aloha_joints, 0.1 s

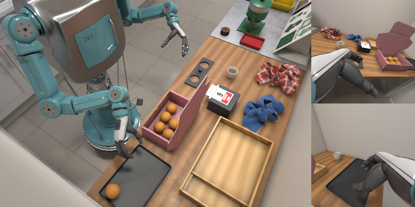R joints 27 18 -39 102 -28 -96 123, 546 -233 108, 65 4 -76, 17 -98 9, 56, tips 15 11 124, 21 82 125, 4 83 125. L joints -16 14 35 128 70 -76 25, 347 286 145, 15 -81 -57, -96 -26 13, 96, tips 15 12 123, 21 -106 124, 4 -106 125. Torso joints 362. Base. Camera 827 -439 909, -36 43 -82, 78 63 -1
[-0.283, 0.246, 0.604, 2.228, 1.228, -1.335, 0.430, 1.00, 0.015, 0.012, 0.123, 0.021, -0.106, 0.124, 0.004, -0.106, 0.125, 0.472, 0.315, -0.677, 1.787, -0.480, -1.668, 2.150, 0.59, 0.015, 0.011, 0.124, 0.021, 0.082, 0.125, 0.004, 0.083, 0.125, 0.362, 0.000, 0.000, 0.000]

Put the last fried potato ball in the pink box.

[-0.284, 0.245, 0.603, 2.227, 1.228, -1.335, 0.429, 1.00, 0.015, 0.012, 0.123, 0.021, -0.106, 0.124, 0.004, -0.106, 0.125, 0.428, 0.357, -0.598, 1.781, -0.491, -1.672, 2.248, 0.59, 0.015, 0.011, 0.124, 0.021, 0.083, 0.125, 0.004, 0.082, 0.125, 0.362, 0.000, 0.000, 0.000]
